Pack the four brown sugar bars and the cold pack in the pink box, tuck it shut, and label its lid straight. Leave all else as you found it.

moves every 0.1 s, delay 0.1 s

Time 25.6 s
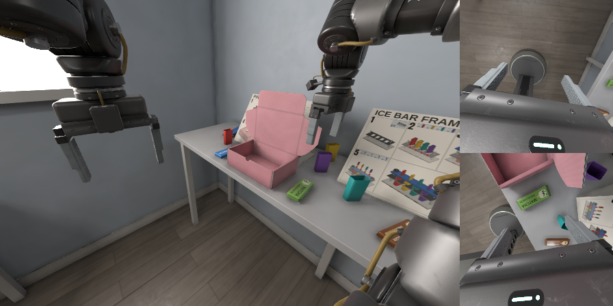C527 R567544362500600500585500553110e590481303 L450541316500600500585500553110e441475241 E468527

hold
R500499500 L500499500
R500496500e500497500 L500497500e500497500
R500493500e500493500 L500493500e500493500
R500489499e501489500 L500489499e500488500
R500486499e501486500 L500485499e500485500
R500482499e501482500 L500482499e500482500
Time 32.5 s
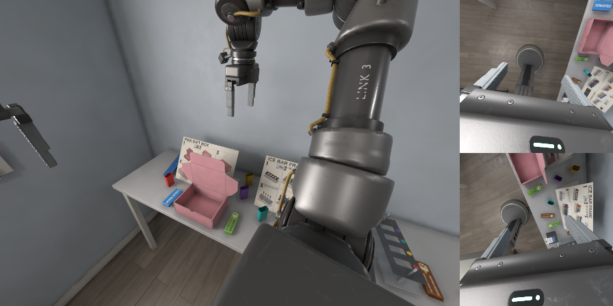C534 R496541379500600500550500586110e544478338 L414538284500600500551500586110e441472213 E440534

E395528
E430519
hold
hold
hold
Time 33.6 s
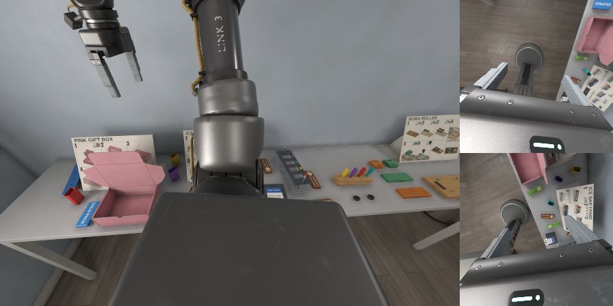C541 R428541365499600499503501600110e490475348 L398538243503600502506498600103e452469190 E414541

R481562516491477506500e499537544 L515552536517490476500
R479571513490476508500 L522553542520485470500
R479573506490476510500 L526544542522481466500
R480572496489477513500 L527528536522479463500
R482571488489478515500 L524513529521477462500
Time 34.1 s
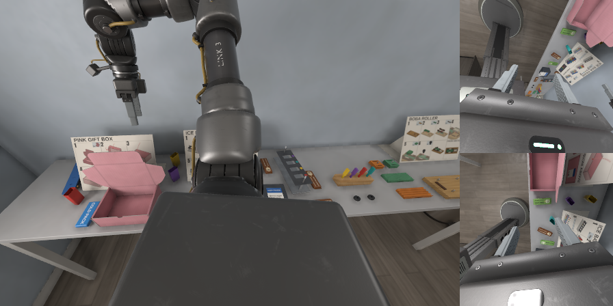C542 R421571369492598482466514593072e490492366 L408560260540585535478472594072e421489175 E414541

R482568481489480518500 L515501520518475461500
R481567476489482520500 L506494514516474461500
R479566470488484522500 L494490507514474460500
R479563464488486524500 L484489500513475460500
R478558457488489526500e515581519 L474490490511475459500
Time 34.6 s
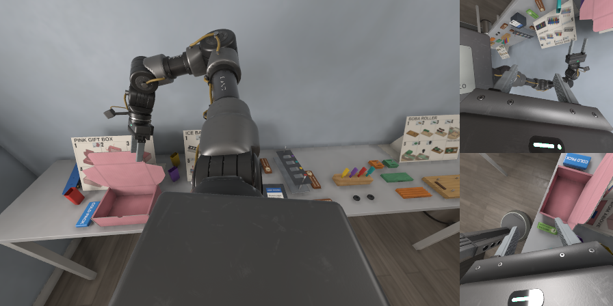C541 R411604359472587458435515574072e492523384 L411559269557538573427481566072e398529155 E414541

R478552450488493529500e515575511 L468492481510476459500
R477546444487498532500 L463495473509476458500
R476538440487503534500e513575499 L460500468509477458500
R476528441486511535500 L461505467509480457500
R478520447486519534500 L464508469510482456500
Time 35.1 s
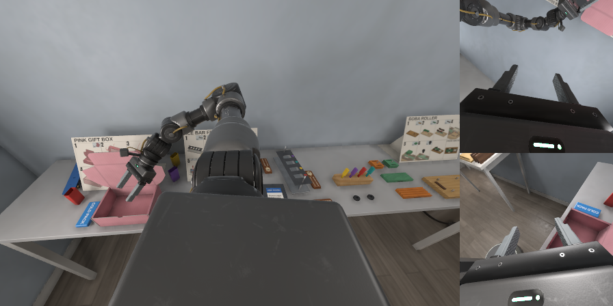C541 R400627335440554441427494569072e498559389 L395558258532492594411532533072e400565135 E414541

R483513458487528530500 L471510474512486455500e527559478
R491507471488535523500 L477510477514489455500
R501507485488540515500 L480511476515491455500
R510509495488541507500 L480514473517492456500
R515512502489536501500 L478519467518492456500
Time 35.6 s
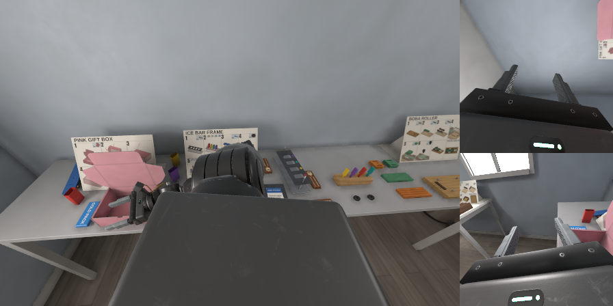C541 R395633319404514476475489596072e513608370 L382562246494462592449581530072e413592124 E414541

R516513504490528497500 L477525462519492457500
R510509503494516497500 L476532455520491457500e542539486
L478538451520490458500
L481543447520490460500
R500500501 L485547444520489462500
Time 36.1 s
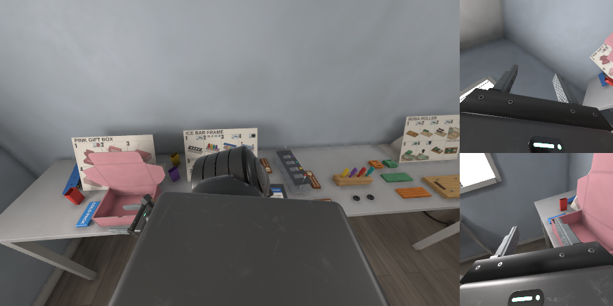C541 R400637320401515506507500600072e525629345 L371577225450455574504584554072e432613119 E414541

L491550441520488465500
L496551441520488468500
L501552441519487470500e544511482
L506551442518487472500
L511550443516487474500
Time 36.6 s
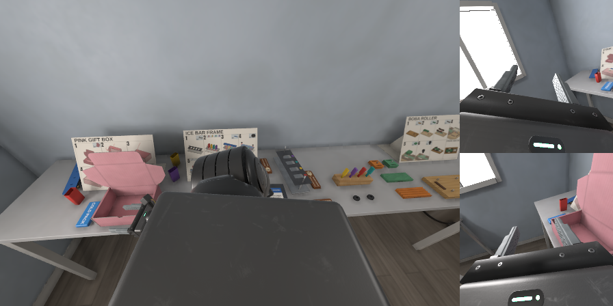C541 R400637320401515506506500600072e524629345 L368601197417472548530551581072e454622110 E414541

L515549443516486476500
L520548443515485478500
L525547443515485479500
L529545444514485480500
L531541447513485482500e533490484
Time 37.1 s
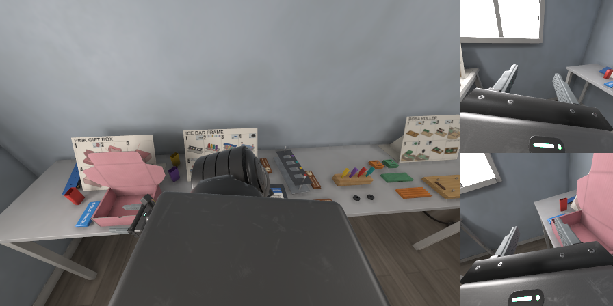C541 R400637320401515506506500600072e524629345 L378624169403498523523516596072e475622101 E414541

L528534456510486485500
L522524468507489489500
L512513482504494494500
L505505493
hold
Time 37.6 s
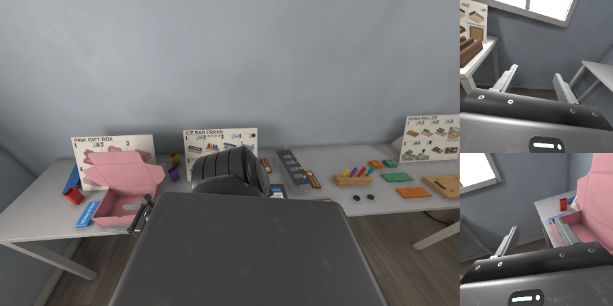C541 R400636320401515506506500600072e524629345 L388637153401515507507500600072e487618095 E414541

hold
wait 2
B500500498
B499500491
B498500482
B497500471
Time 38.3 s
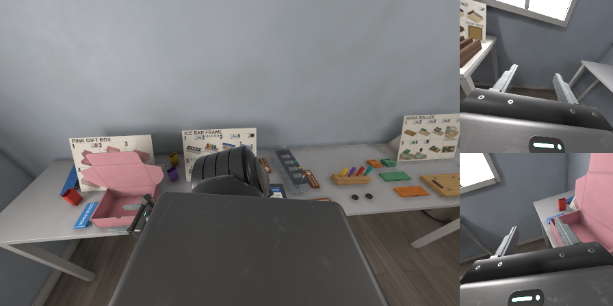C541 R400637320401515506506500600072e524629345 L389637153401515507507500600072e488618095 E414541

R501500501 L500500501 B497500462
R501500502 B496500452
R501500502500501500500 L499500501 B495500444
B494500438
L500499501 B494500431
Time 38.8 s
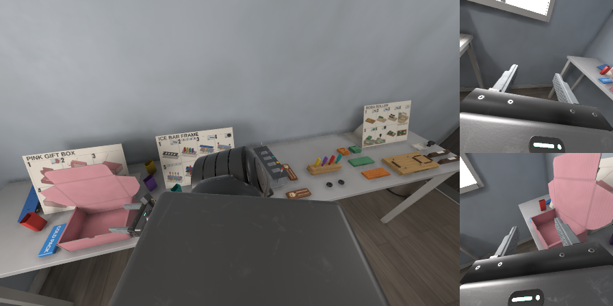C541 R400637320401515507507500600072e522629345 L388637153401515507507500600072e490618095 E414541

B494500425
B493501421
L500500501 B492501418
B492501417
B493501416
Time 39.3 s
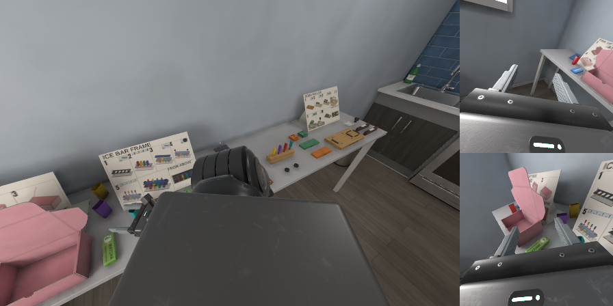C541 R400637320401515507507500600072e521629345 L388637153401515507507500600072e491618095 E414541

R501500500 B493501415
B492501417
B492501420
B493501423
B494501429
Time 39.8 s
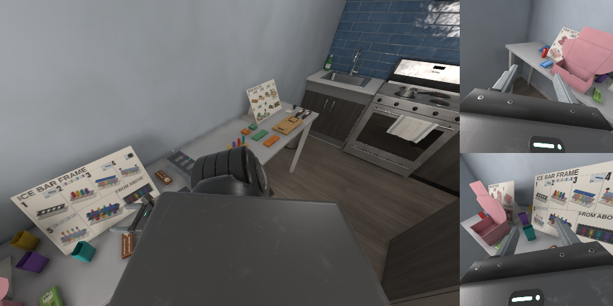C541 R400637320401515507507500600072e522629345 L388637153401515507507500600072e491618095 E414541

B494501435
B495500443
R499500499 L500500499 B496500451
B496500458
B497500467
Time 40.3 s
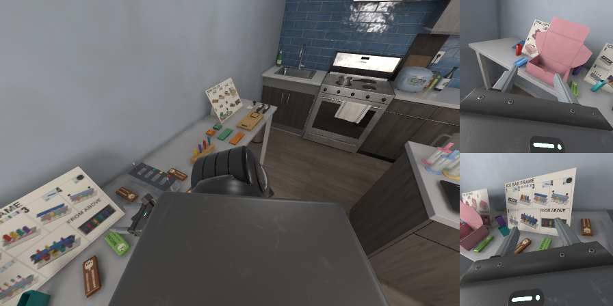C541 R400637320401515507507500600072e523629345 L388636153401515507507500600072e489618095 E414541

L501500499 B498500477
R499499499 B499500487
L500501498 B500500494
B501500493
L500500499 B503500484
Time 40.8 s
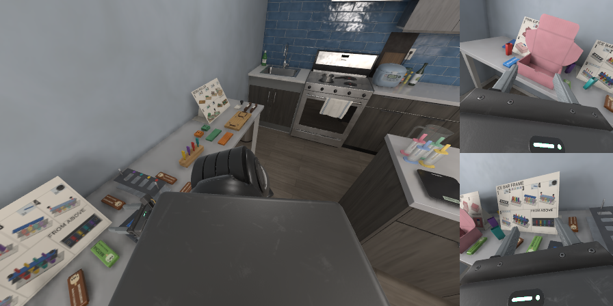C541 R400636320401515507507500600072e524630344 L388637153401515507507500600072e487618095 E414541

R500501500 B504500473
R500501501 L499499502 B505500464
L499500502 B506500455
R501500501 B508500447
B509500440
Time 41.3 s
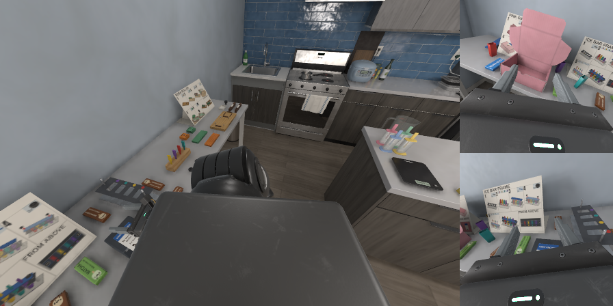C541 R400637320401515507507500600072e523630344 L388636153401515507507500600072e490618095 E414541

L499500501 B509500433
R500500501 B510500427
B511499423
B512499418
B512499416
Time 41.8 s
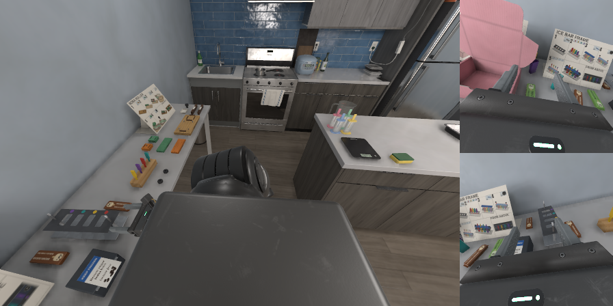C541 R400637320401515507507500600072e522629345 L388637153401515507507500600072e492618095 E414541

B512499415
B512499415
B512499414
B512499416
B512499418
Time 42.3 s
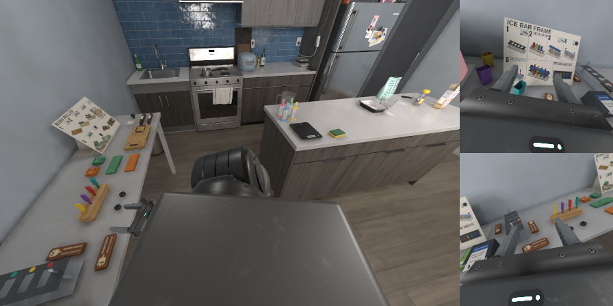C541 R400637320401515507507500600072e522629345 L388637153401515507507500600072e492618095 E414541

B511499422
B510499428
B510500435
B509500441
B508500448
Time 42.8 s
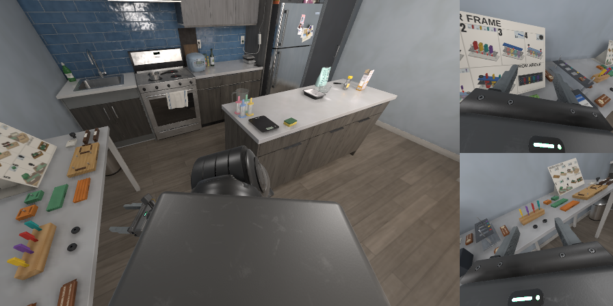C541 R400637320401515507507500600072e523629345 L388636153401515507507500600072e490618095 E414541

B506500455
L501500499 B505500465
R500499499 B504500474
B502500485
R499500498 L501500499 B501500494
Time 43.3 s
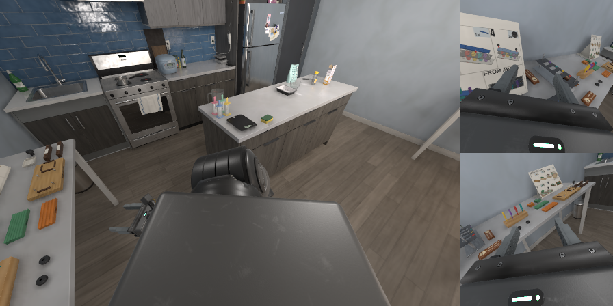C541 R400637320401515507507500600072e524629344 L388637153401515507507500600072e488618095 E414541

hold
hold
hold
hold
E502500
E514501
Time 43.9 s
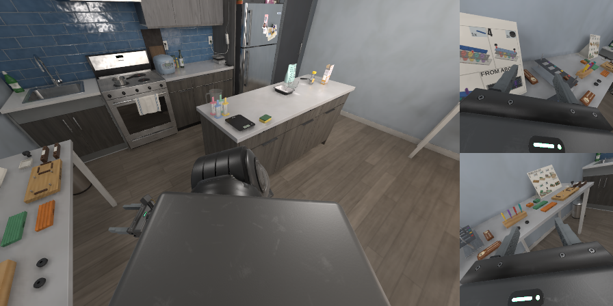C541 R400637320401515507507500600072e525630344 L388637153401515507507500600072e487618095 E414541

E538504
E569507
E601511
E629514
E649516
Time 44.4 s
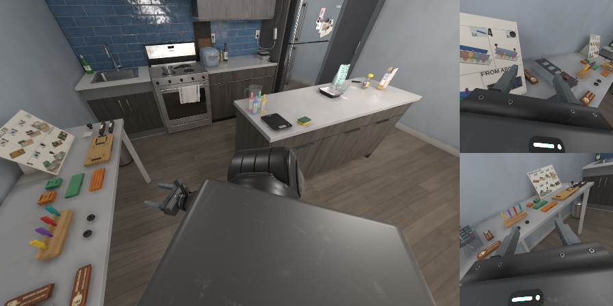C543 R431636345408515536536500593072e557629332 L371636189408515535536500593072e449617105 E431543

E661517
E664517
E657516
E640515
E617512
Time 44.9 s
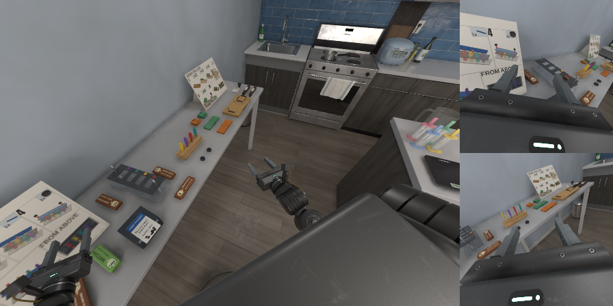C548 R538634359464515592593500537072e613627257 L382634297463515592593500537072e373615183 E478548

E586509
E551505
hold
hold
hold
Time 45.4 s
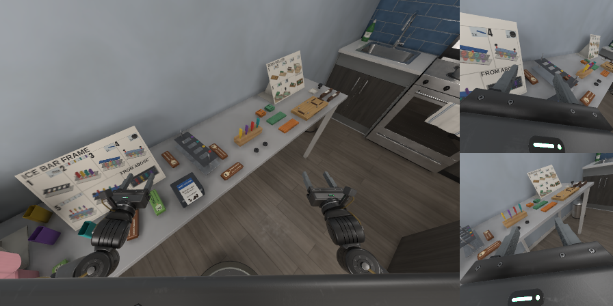C550 R582634337499515599600500501072e615627215 L414634335499515599600500501072e364615232 E500550

hold
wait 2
L499499514495495498500
L498498529489490496500
L499498539485487494500
L499500540484487494500
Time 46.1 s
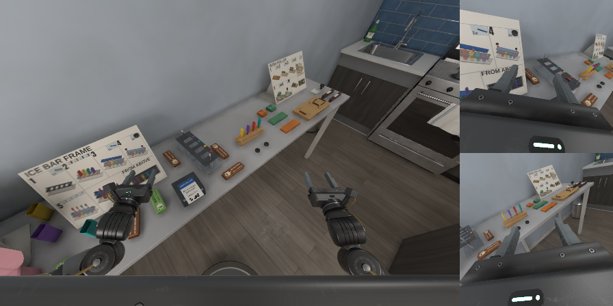C550 R582633337500515599600500500072e615627214 L414633341494520598600497506072e368618237 E500550

L499502539485487494500
L498504538485487494500e537518548
L499508536485487494500e539514551
L499511537484487494500e541509553
L500517537484487494500e541505552
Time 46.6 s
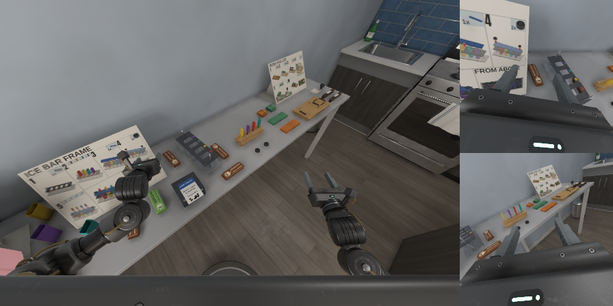C550 R582634337500515599600500500072e615627214 L413635359478545586595492529072e384628258 E500550

L500521537484487494500e539500549
L500526537485487494500e542500542
L499530537485487494500e547501536
L499537536485487494500
L499541535485487494500
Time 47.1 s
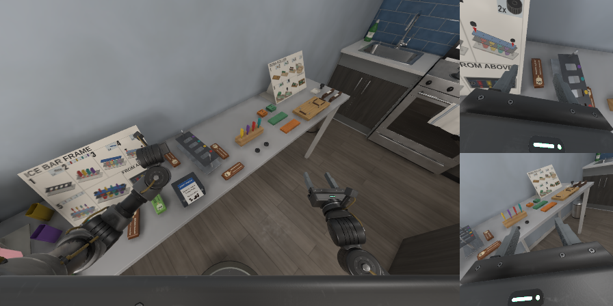C550 R582634336500515599600500500072e615627214 L413645377467568566586493550072e404629280 E500550

L500544534485487494500
L500546533486488494500
L501548526489490495500
L501546517493494497500
L500531507497497499500
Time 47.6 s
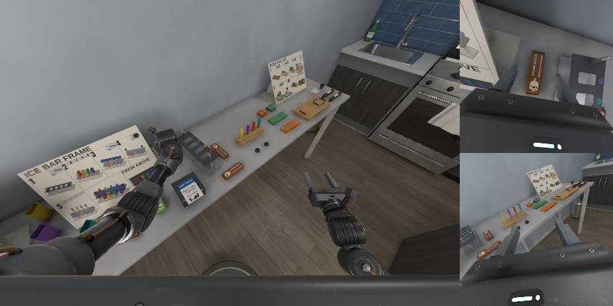C550 R582634336500515599600500500072e615627214 L413666393464584540573499568072e429622297 E500550

L498514502
hold
L499500500
hold
L500506500
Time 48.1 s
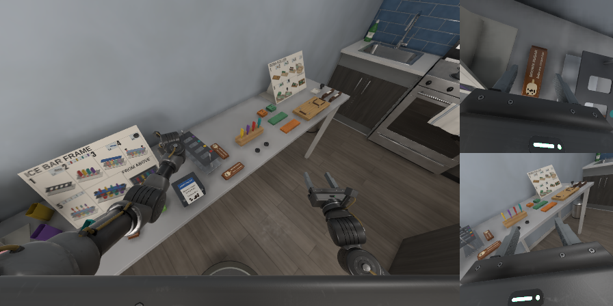C550 R582634337500515599600500500072e615627214 L414674395464585537572500570072e434620301 E500550

L499517500
L498526499
L499529499
L500523500
L501513500
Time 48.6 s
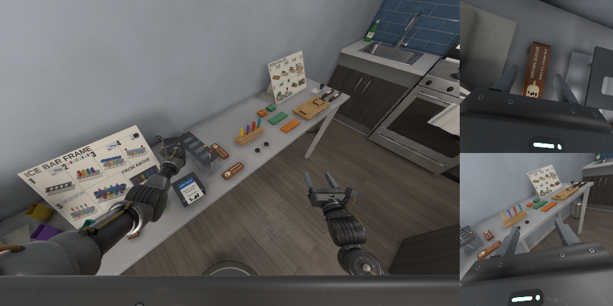C550 R582634337500515599600500500072e615627214 L413682395463585537571500570072e435619301 E500550

hold
hold
L500499500500500500470
L499500500
hold
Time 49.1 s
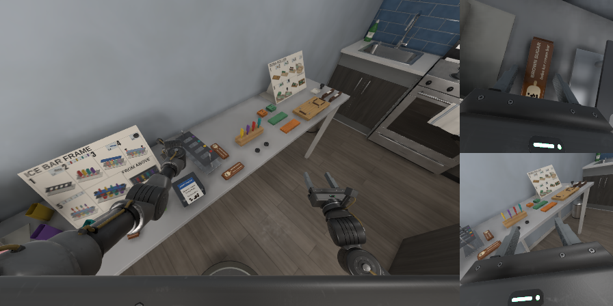C550 R582634337500515599600500500072e615627214 L413686395463585537572500570067e436619302 E500550

hold
hold
hold
L500488500500500500495
L500468499
L499450496502501501500
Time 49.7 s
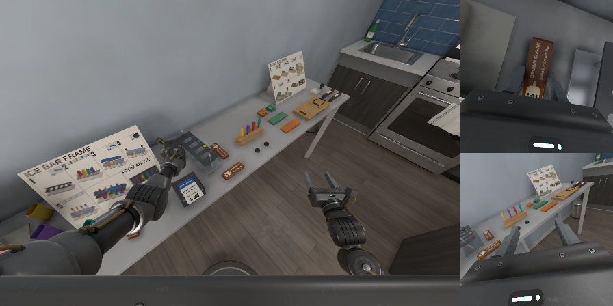C550 R582634336500515599600500500072e615627214 L413683395463585537572500570046e435619301 E500550

L499442490504503502500
L499444481508506503500
L500447474511510504500e456521467
L499453467513512505500
L500456465514513506500
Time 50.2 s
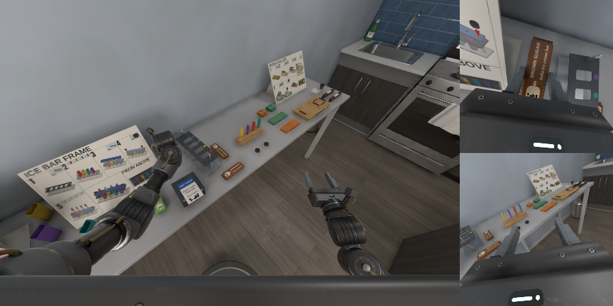C550 R582634336500515599600500500072e615627214 L413657387464579550578496562046e424626291 E500550

L501460464514513506500
L501464463514513506500
R501500500 L500469463515513507500
R500500500 L499475463515512507500
L499480463515512506500
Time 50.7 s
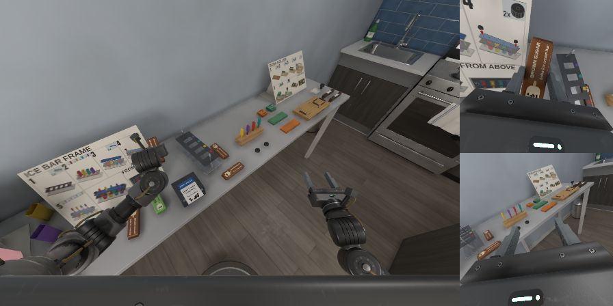C550 R582634336500515599600500500072e615627214 L413640370470560574590492543046e398629275 E500550

L500483462515513506500
L501487462516513506500
L502491462516513506500
L502495463515513506500
R501500500 L503499463515514506500
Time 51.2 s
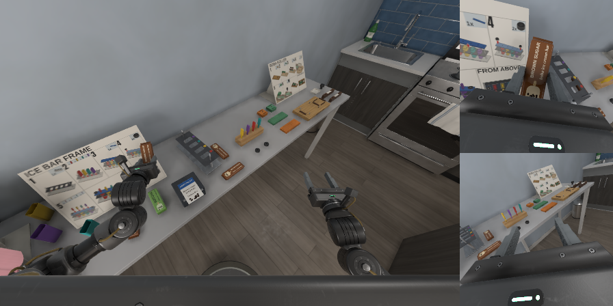C550 R582634337500515599600500500072e615627214 L414633352483537591597493521046e380627251 E500550

L503500463515513506500
L503502463514513505500
R500500500 L502501470511510504500
L501501484
L500500496503501501500
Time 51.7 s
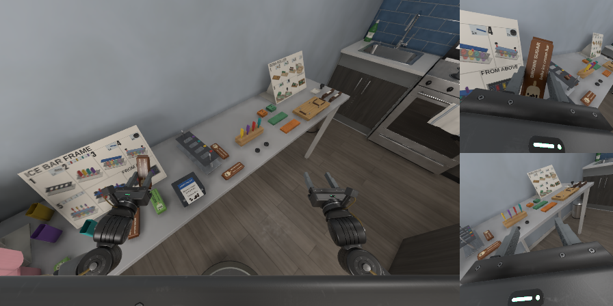C550 R582633337500515599600500500072e616627214 L415634336499516599600499501046e366616232 E500550

hold
hold
hold
B499500506
B498500518
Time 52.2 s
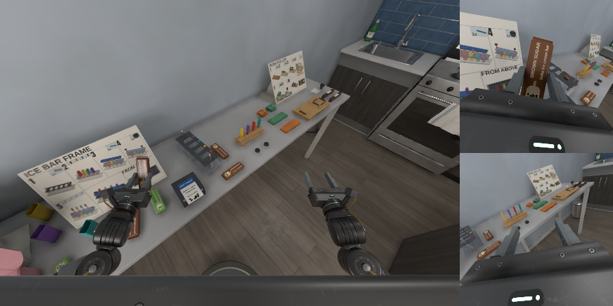C550 R582634337500515599600500500072e615627214 L415634336499515599600500501046e366616231 E500550

B496500533
R498499500 L499500499 B494500546
R498499500 B493500557
L498499498 B492500565
R499500500 B491499572
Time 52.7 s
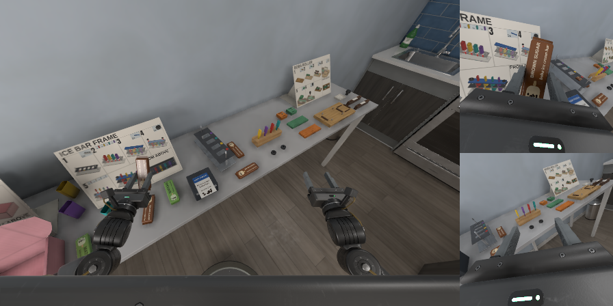C550 R582633337500515599600500500072e615627212 L414634335499515599600500501046e366616234 E500550

B490499577
L500500499 B490499580
B490499579
B490499577
B491499572
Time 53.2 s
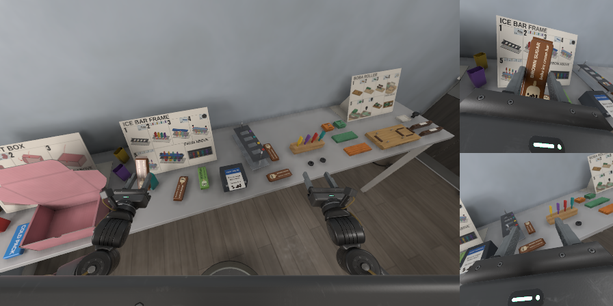C550 R582634337500515599600500500072e615627212 L414634335499515599600500501046e366615235 E500550

L501499500 B492499564
B493500554
B494500543
R501500500 B496500531
R502500499 L501500501 B498500518
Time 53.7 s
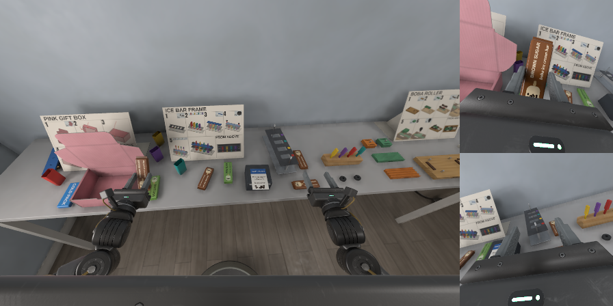C550 R582634337500515599600500500072e615627213 L414634335499515599600500501046e365615232 E500550

hold
L502500502
hold
hold
hold
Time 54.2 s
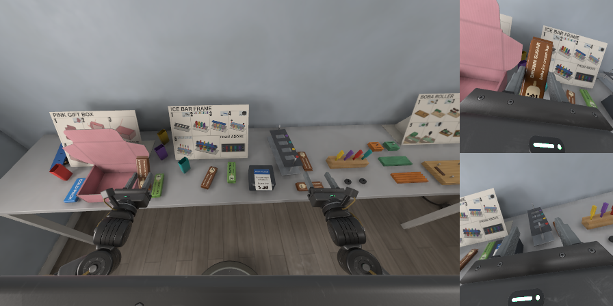C550 R582634336500515599600500500072e615627214 L415634336499515599600500501046e365616230 E500550

hold
hold
hold
R507510517493499501494 L483507504493500500500
R514520533486498501500 L465514509487500500500
R519526546481497501500 L451519513482499500500
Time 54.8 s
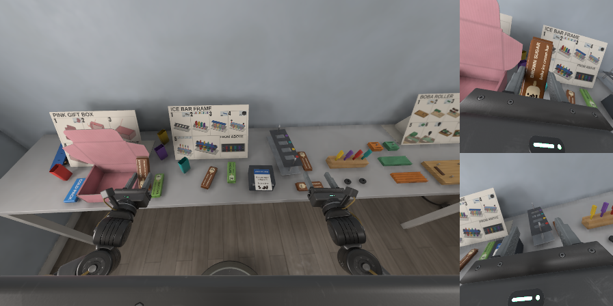C550 R582635338499518598600501501072e616626216 L413635336499517599600500501046e364614231 E500550

R520528547479497501500 L448521514481499499500
R521527547478498502500 L447520513480499499500
R522527545478498502500 L446519511480499500500
R522526544479498502500 L446519510480499500500
R522527543478497501500 L446520509480499500500
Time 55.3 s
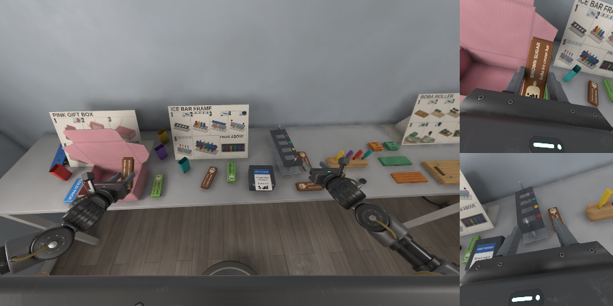C550 R592647360495548588600503504066e631616244 L389644342499546589600500502046e346586240 E500550

R521527544478497501500 L447520509480499499500
R520527544478497502500 L447520509479499499500
R519527543478497502500 L448519509480499499500
R518526540480497502500 L449519508480499500500
R514532531484498501500 L453518508482499500500
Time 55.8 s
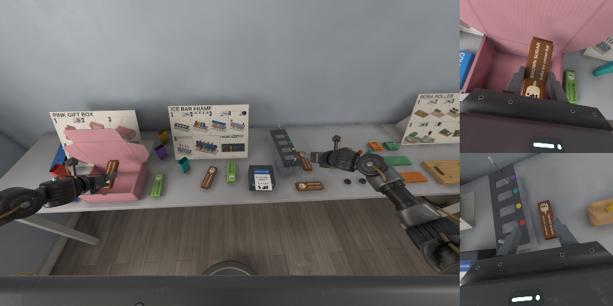C550 R602660382491575566600508506066e627609275 L363653347498572570600499504046e342573246 E500550

R510538521488499501500 L458516507483499500500
R506530510493499500500 L473510503489499500500
hold
L499500498
L501498498500500500500
